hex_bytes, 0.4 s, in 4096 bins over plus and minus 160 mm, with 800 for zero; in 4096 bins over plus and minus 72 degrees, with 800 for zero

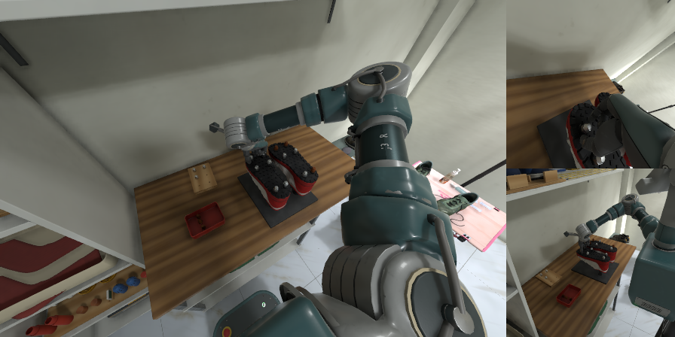R -4 484 477, 0 100 0, 50 0 87, 14, tips 15 26 125, 15 67 125, 7 43 74, -10 41 66, -21 40 59. Base. Head -30 49. Camera 678, 0 76 65, 100 0 0

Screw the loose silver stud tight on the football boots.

8187EF7F98027FE7D5F027FB84A80080F7C5801800800800800800800800800800800800800800800
